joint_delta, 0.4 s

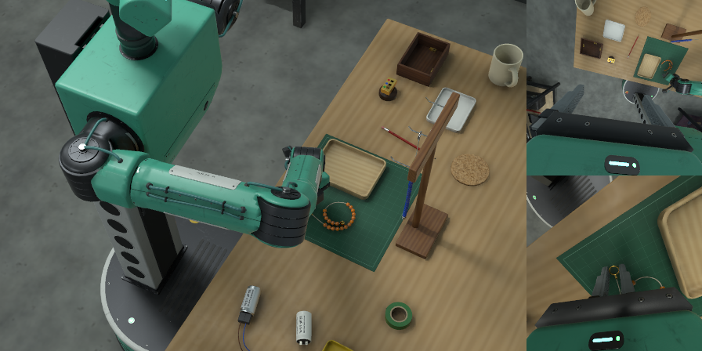R joints 91 -6 -128 101 -97 52 133, 393 89 12, 0 0 -100, 41 91 0, 19. L joints -1 124 19 93 125 -102 13, 451 516 560, 0 0 -100, 0 -100 0, 110. Torso joints 716. Base. Camera 840 -857 1722, -29 48 -83, 89 44 -5

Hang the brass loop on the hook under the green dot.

R515503509511512506449491 L501500500500500500500500 B500500500
